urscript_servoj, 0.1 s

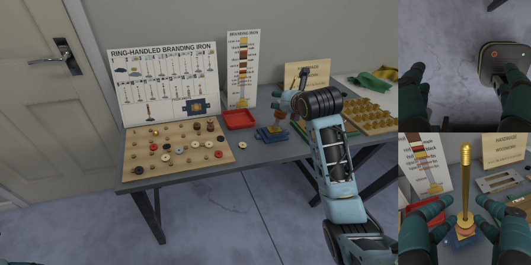R joints 17 26 8 119 9 -83 109, 571 -408 944, 79 -29 -54, -35 -94 0, 32, tips 19 -24 131, 19 24 131, -19 21 132, -19 -19 132. L joints 85 114 -105 143 -105 77 -59, 251 369 789, 0 0 -100, 0 -100 0, 112, tips 19 66 131, 19 -66 131, -19 -66 131, -19 66 131. Torso joints 599. Base. Head -12 45. Camera 131 -16 1302, 69 -15 -71, -21 -98 0
servoj([0.2957, 0.4579, 0.1442, 2.0714, 0.1558, -1.4481, 1.9108]) # right
rq_move(183) # right
set_thumb([0.019, -0.024, 0.131]) # right
set_index([0.019, 0.024, 0.131]) # right
set_middle([-0.019, 0.021, 0.132]) # right
set_ring([-0.019, -0.019, 0.132]) # right
servoj([1.4779, 1.9843, -1.8360, 2.5029, -1.8333, 1.3352, -1.0261]) # left
rq_move(0) # left
set_thumb([0.019, 0.066, 0.131]) # left
set_index([0.019, -0.066, 0.131]) # left
set_middle([-0.019, -0.066, 0.131]) # left
set_ring([-0.019, 0.066, 0.131]) # left
set_torso([0.599])
set_base([0.000, 0.000, 0.0000])
set_head([-0.2079, 0.7844])

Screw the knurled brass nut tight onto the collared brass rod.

servoj([0.4869, 0.3194, -0.0921, 1.9207, -0.4049, -1.6869, 2.2738]) # right
rq_move(182) # right
set_middle([-0.019, 0.008, 0.129]) # right
set_ring([-0.019, -0.007, 0.128]) # right
set_base([0.000, 0.000, 0.0005])
